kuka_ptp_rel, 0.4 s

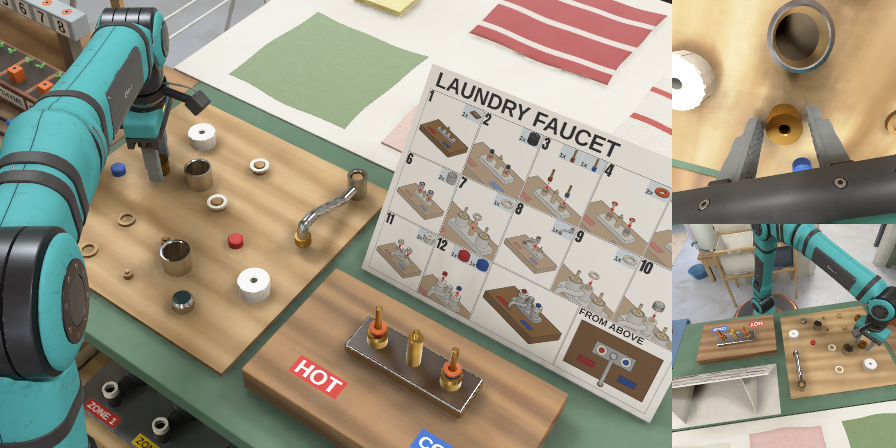R joints -29 15 91 0 74 -87, 707 356 27, 0 0 -100, -90 -44 0, 43. Camera 4 -327 873, 61 32 -72, 47 -88 0

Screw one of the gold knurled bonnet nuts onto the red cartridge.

PTP_REL {A1 0.04, A2 0.06, A3 -0.02, A4 -0.04, A5 0.03, A6 -0.03}
GRIP(20.0)
